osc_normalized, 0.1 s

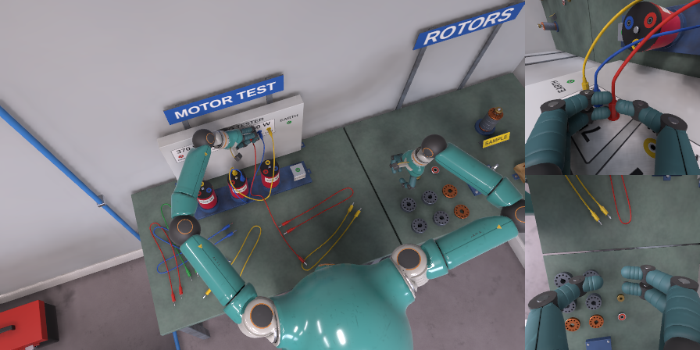R 398 -377 193, 10 20 -98, 100 0 10, 22, tips 0 -20 129, 12 19 130, -12 19 131. L 684 69 242, 18 -71 -68, 5 70 -71, 4, tips 0 12 130, 12 -8 130, -12 -10 132. Base. Camera -72 202 1548, 42 -8 -90, -30 -95 -5

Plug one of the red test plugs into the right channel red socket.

[0.000, 0.000, 0.000, 0.000, 0.000, 0.000, 0.65, 0.000, 0.000, 0.000, 0.000, 0.000, 0.000, 0.000, 0.000, 0.000, 0.000, 0.000, 0.000, 0.000, 0.000, 0.000, 1.00, 0.000, 0.012, 0.007, 0.000, -0.010, 0.005, 0.000, -0.006, 0.007, 0.000, 0.000, 0.000]
